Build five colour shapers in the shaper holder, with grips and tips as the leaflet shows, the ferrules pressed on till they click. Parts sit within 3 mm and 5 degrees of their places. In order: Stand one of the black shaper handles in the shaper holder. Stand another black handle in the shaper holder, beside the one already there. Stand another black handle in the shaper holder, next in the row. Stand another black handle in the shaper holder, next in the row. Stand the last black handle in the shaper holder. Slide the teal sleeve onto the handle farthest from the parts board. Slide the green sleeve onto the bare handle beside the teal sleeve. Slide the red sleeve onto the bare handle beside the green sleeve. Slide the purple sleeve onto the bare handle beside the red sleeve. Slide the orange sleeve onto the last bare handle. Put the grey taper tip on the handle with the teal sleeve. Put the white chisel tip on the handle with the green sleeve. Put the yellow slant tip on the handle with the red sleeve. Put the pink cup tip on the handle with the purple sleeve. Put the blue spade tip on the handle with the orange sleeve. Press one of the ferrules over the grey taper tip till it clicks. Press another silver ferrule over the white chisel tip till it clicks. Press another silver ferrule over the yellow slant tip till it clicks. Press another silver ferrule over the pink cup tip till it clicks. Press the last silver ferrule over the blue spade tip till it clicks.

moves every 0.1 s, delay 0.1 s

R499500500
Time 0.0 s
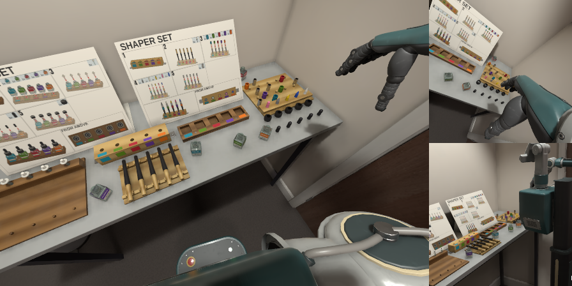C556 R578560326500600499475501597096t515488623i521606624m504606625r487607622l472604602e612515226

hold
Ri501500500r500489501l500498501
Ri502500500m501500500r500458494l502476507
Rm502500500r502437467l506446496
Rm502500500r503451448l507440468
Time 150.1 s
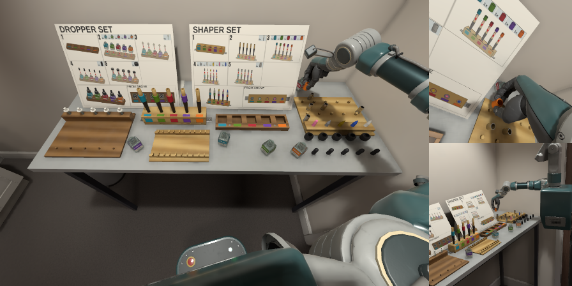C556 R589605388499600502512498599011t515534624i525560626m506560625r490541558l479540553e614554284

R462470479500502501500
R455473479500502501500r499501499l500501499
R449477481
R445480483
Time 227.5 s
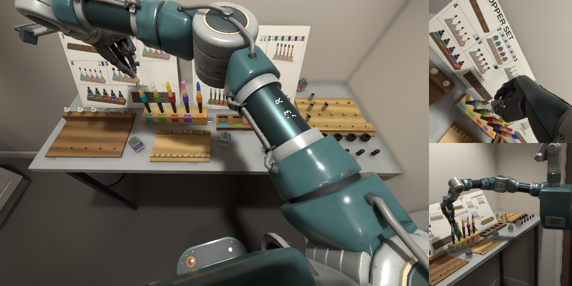C556 R435577367532595498488506599008t515535624i524559626m506558625r490543556l478542551e503537320

R500500499
R501501499501500503500
R502504499503500508500
R503507499504500510500
R503511498504500509500
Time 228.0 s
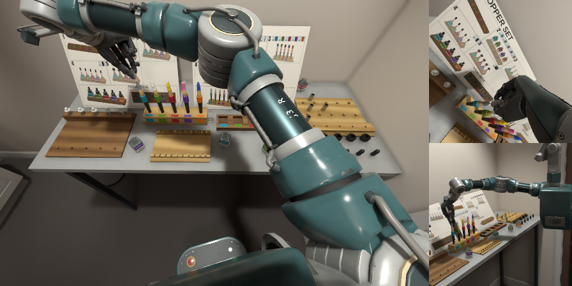C556 R436578367528596500488503599008t515535624i524559626m506558625r490543556l478542551e507538322

R501514498502500506500
R500517498
R499518499
R500518499
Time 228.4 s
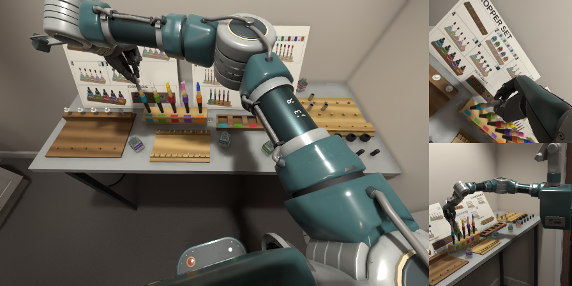C556 R436584367519598503488499599008t515535624i524559626m506558625r490543556l478542551e512542325

R500517499
R501518498
R500517498
R500514499e500504500
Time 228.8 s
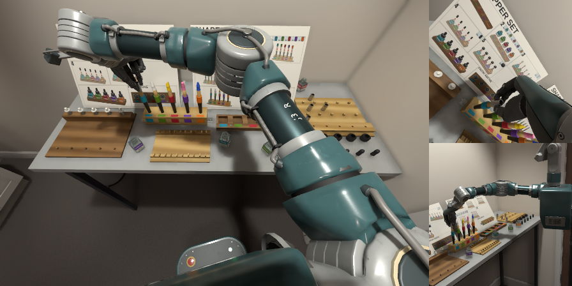C556 R436591367519598503488499599008t515535624i524559626m506558625r490543556l478542551e512546325

R499511499t502514496i497490496
R500508499
R500507498
hold
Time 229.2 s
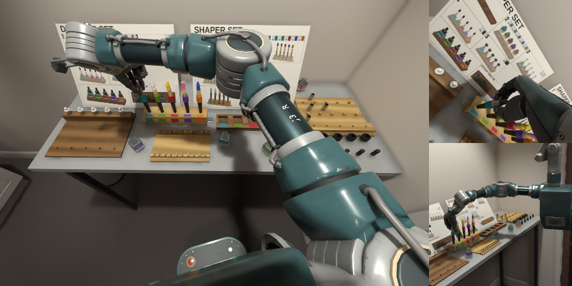C556 R436595367519598503488499599008t514535625i523558625m506557625r490543556l478542551e513547326

hold
hold
R499500498
R499497498
R500494499
